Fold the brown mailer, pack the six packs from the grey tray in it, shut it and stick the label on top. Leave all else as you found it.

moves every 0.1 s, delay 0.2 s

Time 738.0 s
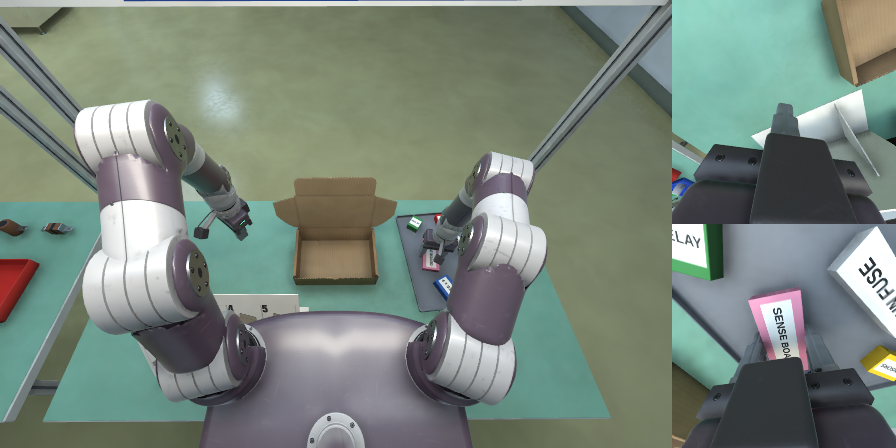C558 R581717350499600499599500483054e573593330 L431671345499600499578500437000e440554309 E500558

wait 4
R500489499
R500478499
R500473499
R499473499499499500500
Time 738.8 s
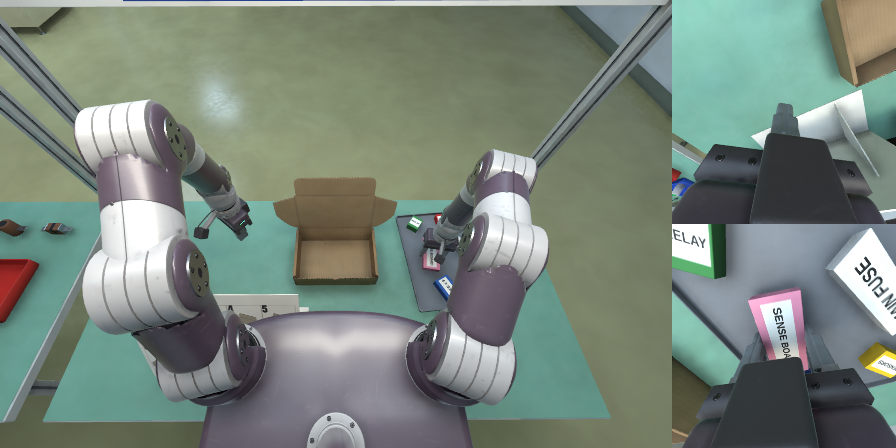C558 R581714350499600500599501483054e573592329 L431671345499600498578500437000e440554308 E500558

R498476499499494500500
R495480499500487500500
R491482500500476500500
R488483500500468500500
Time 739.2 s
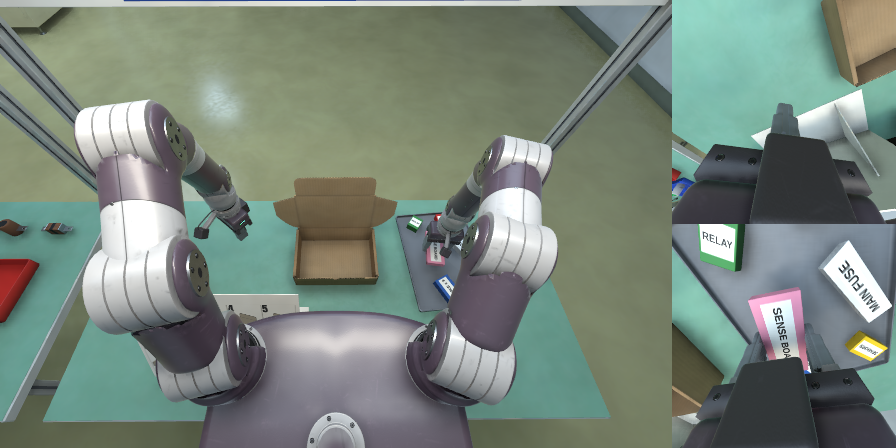C558 R580703350500600499599500490054e572582327 L431671345499600498578500437000e440554309 E500558

R486484500500464500500
R484486499500463500500
R482488499500461500500
R481490500500462499500
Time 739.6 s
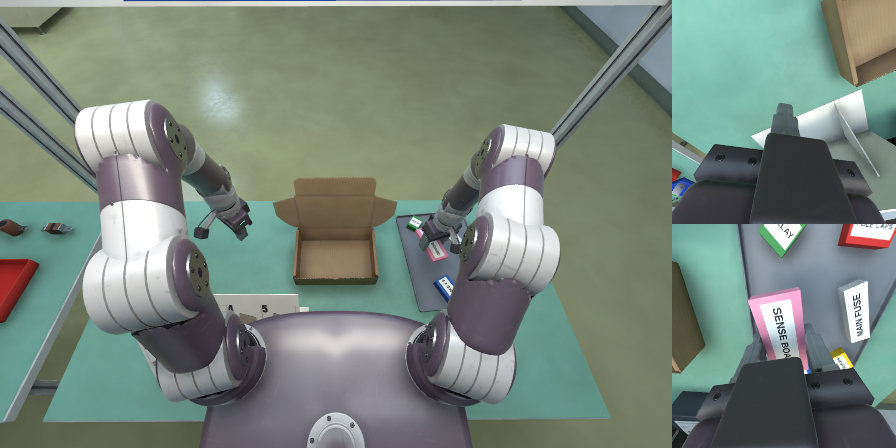C558 R575696350500600500592500538054e568575325 L431671345499600498578500437000e440554309 E500558

R478491500500463499500
R475492500499465500500
R471496500499472500500
R466498500500479501500
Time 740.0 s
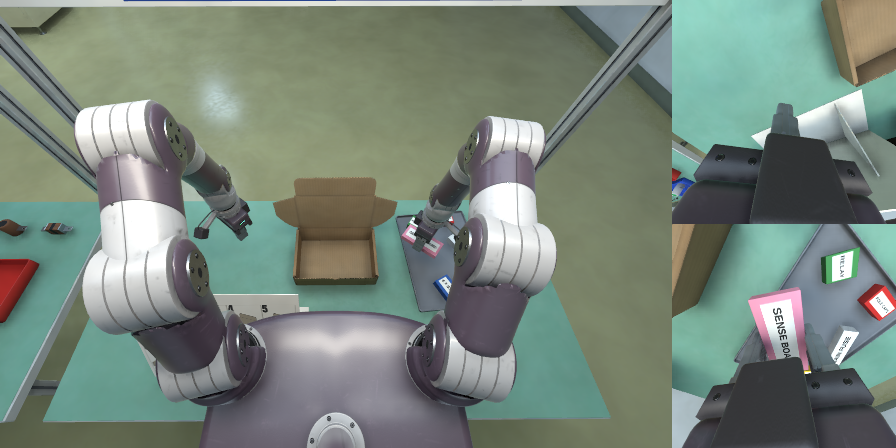C558 R566692350501600500556500583054e561571324 L431671345499600498578500437000e440554309 E500558

R454499500500483501500
R443499501500485501500
R436500501500486501500
R433500501500488501500
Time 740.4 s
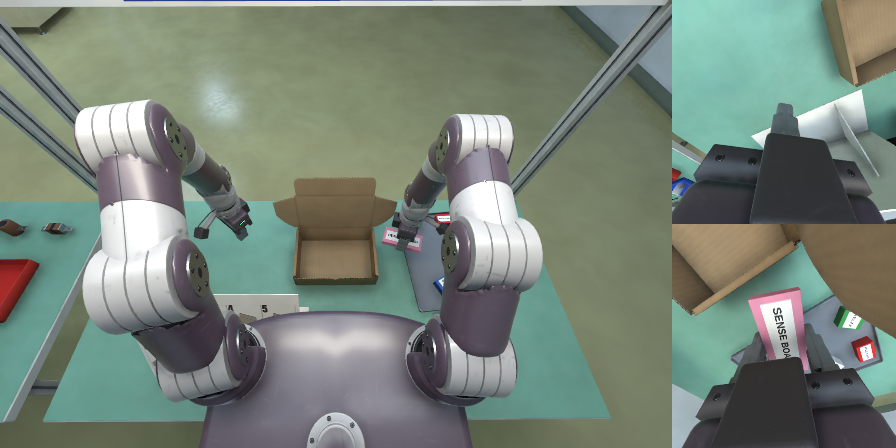C558 R548692351501600499527501596054e549569325 L431671345499600498578500437000e440554309 E500558

R432501500500490501500
R432501501501491501500
R433501501500492502500
R438501501500493502500
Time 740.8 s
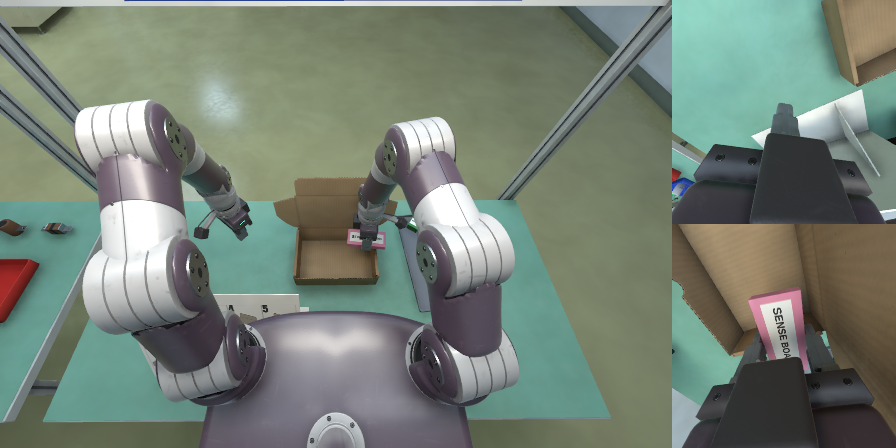C558 R520692351502600499509501600054e530571324 L431671345499600498578500437000e441554309 E500558

R450502500500495501500
R463505500500497501500
R476515500
R487526500
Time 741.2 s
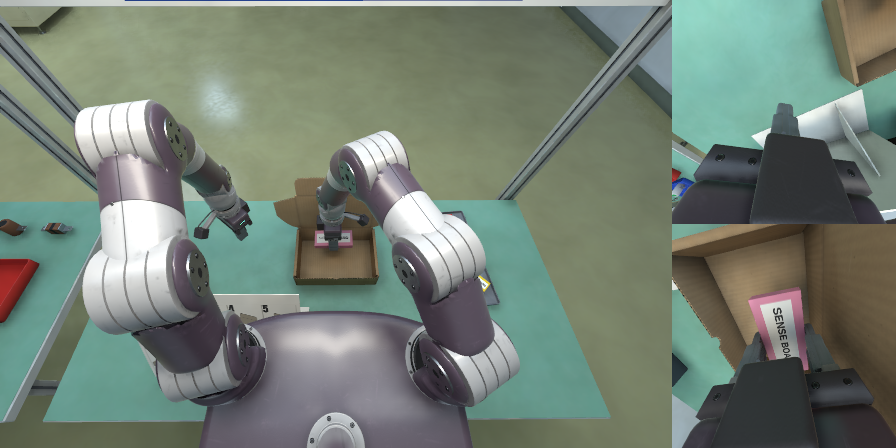C558 R498693352502600499499501600054e513576321 L431671345499600499578500437000e441554309 E500558

R494533500
R498535500
R500531499
R501526499
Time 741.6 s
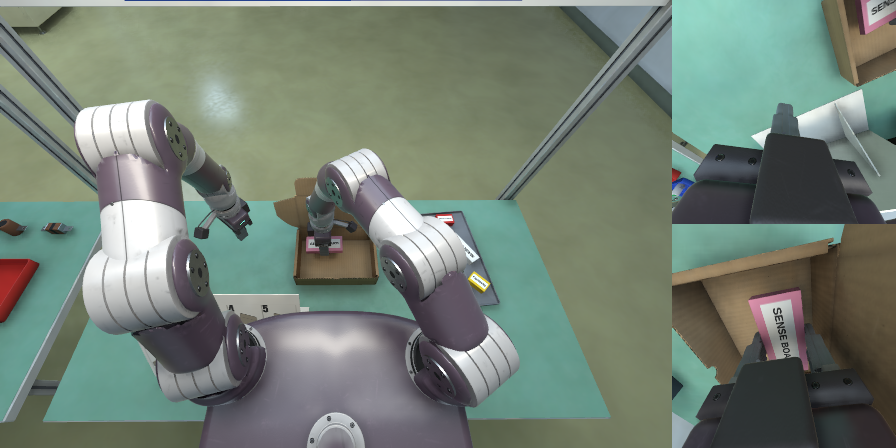C558 R490703352502600499498501600054e508586322 L431671345499600499578500437000e441554309 E500558

R501518500
R502511499501501501509
R502505499
R501502499500500500514
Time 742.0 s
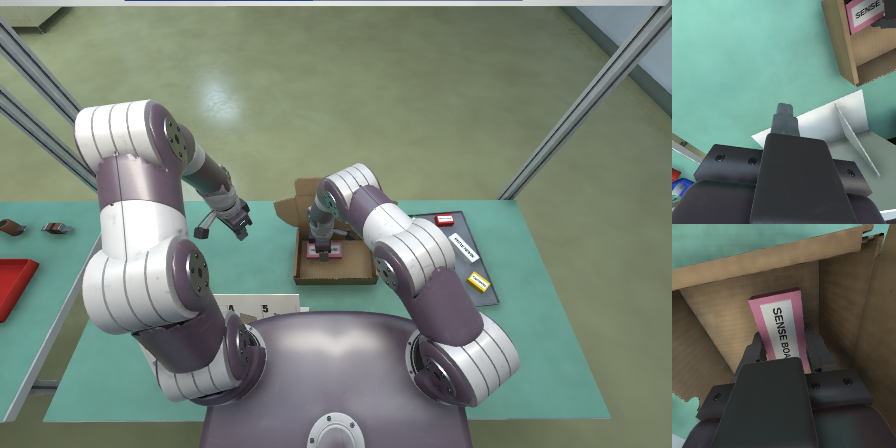C558 R490716352501600499498501600054e506596324 L431671345499600499578500437000e441554309 E500558

R501501499500500500510
R501500499
hold
hold
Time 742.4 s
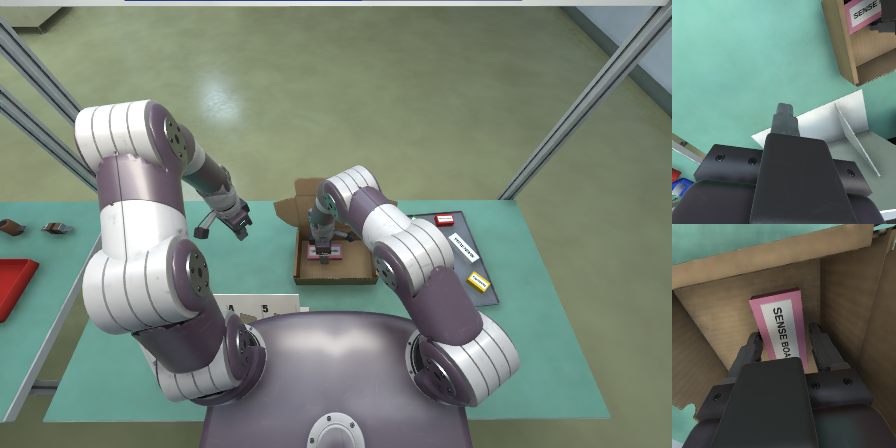C558 R490717352501600500498500600068e506598324 L431671345499600499578500437000e441554309 E500558

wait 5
R502499499
hold
hold
hold
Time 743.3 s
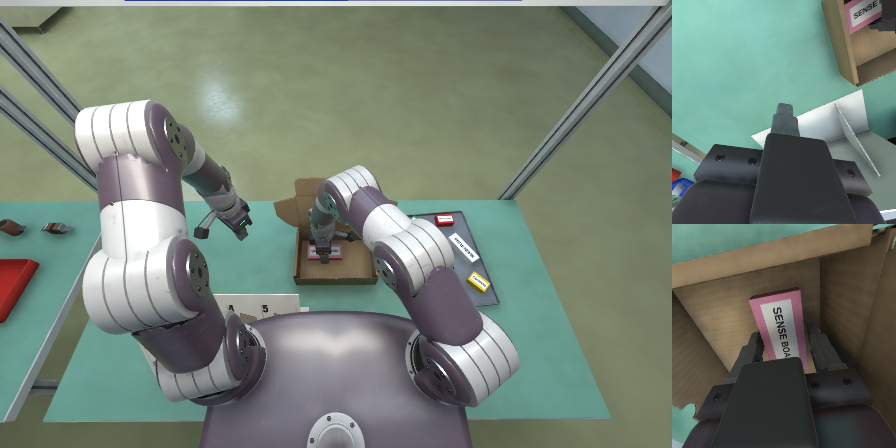C558 R490717352501600500499500600064e507598324 L431671345499600498578500437000e441554309 E500558

R501492499
R501484499
R501476499
R501468499
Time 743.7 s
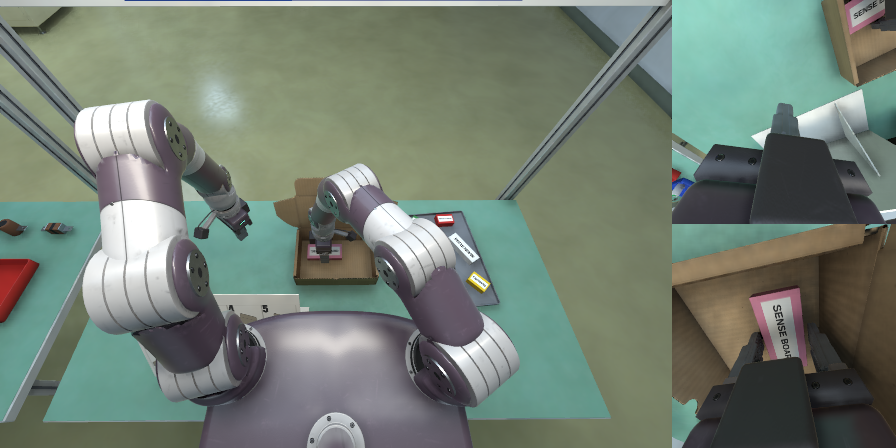C558 R490715352501600500499500600064e507597324 L431671345499600498578500437000e441554309 E500558

R501460499
R503458499500500500503
R511469499
R522485499499502499494
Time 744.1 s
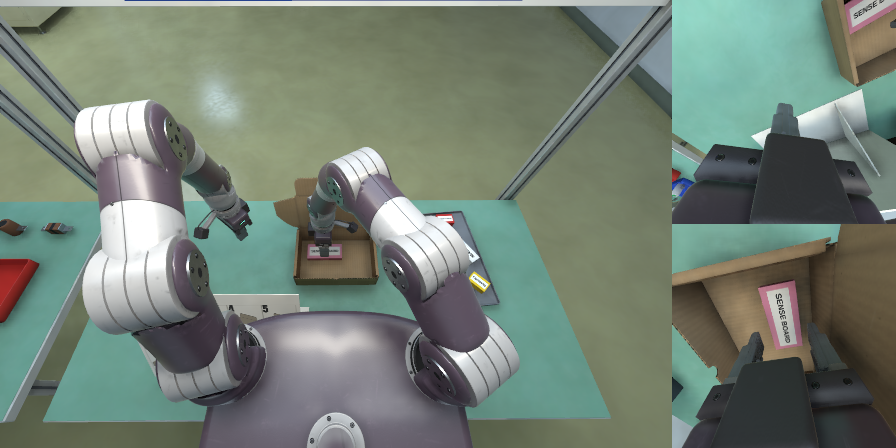C558 R490700352500600500499500600066e508585322 L431671345499600498578500437000e441554309 E500558

R538493498499503499500
R551494497500504500500
R560495497500505500500
R565496496500505500500
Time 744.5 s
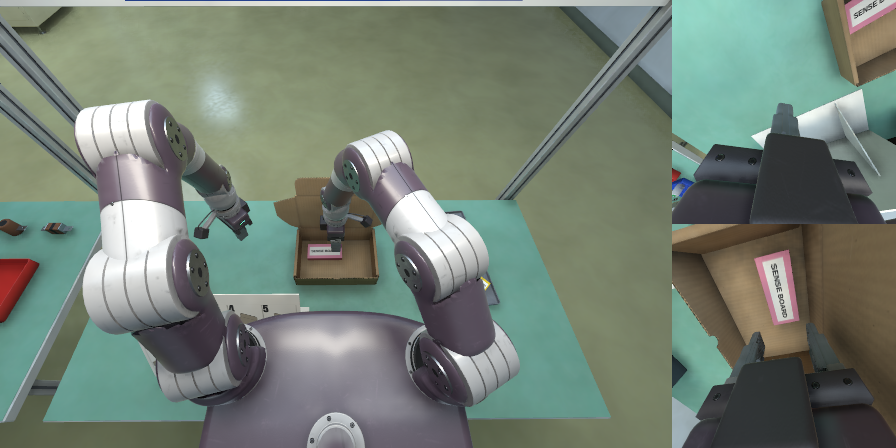C558 R503694352501600500502500600061e515576321 L431671345499600498578499437000e441554309 E500558

R567496496500506499500
R567497497500507499497
R567498498500507499507
R567498498500508499500
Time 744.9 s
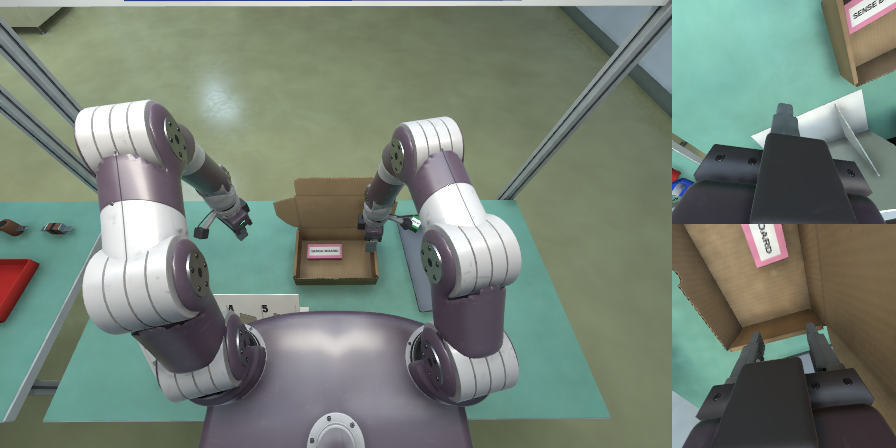C558 R530692351500600500510500599061e532570324 L431671345499600499578500437000e440554309 E500558

R565499499500509498500
R564500500500510498500
R562502502500515499500
R563505503500520499500
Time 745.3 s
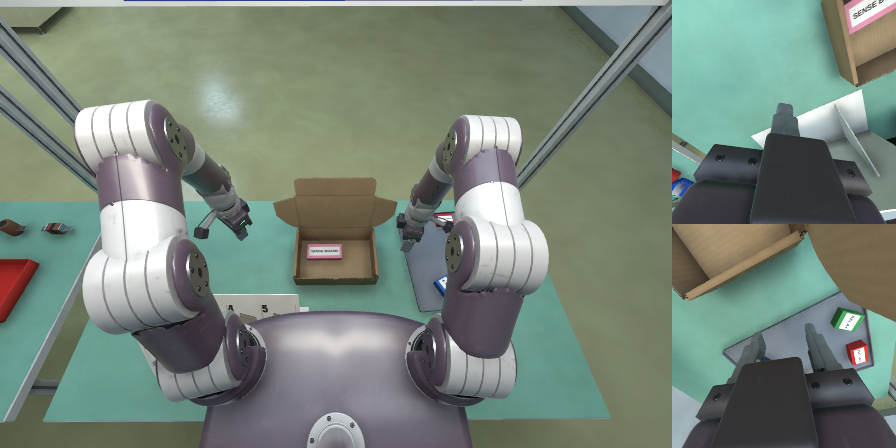C558 R558692351500600500523501597058e552569324 L431671345499600499578500437000e440554309 E500558

R563510504500525499500
R562512505500529499500
R559514505500531499500
R554513505500529498500
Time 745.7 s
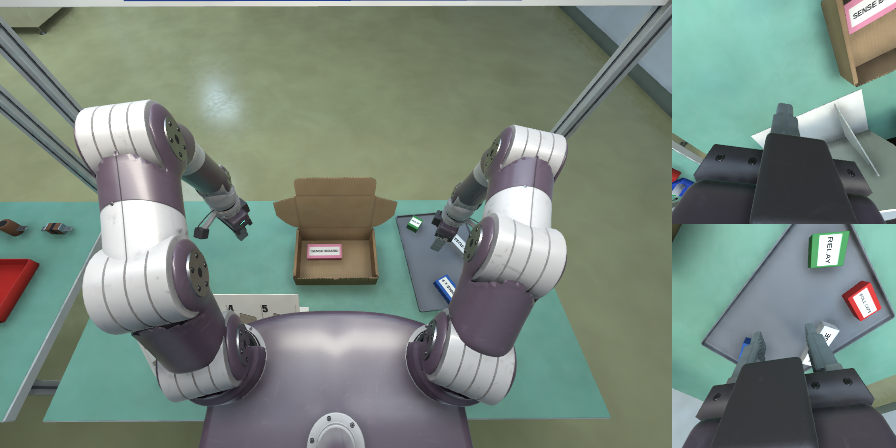C558 R584695353499600499553501585058e570574323 L431671345499600499578500437000e440554309 E500558

R546511504500525498500
R535509503500520499500
R519505502501511499500
R506501500501504499500
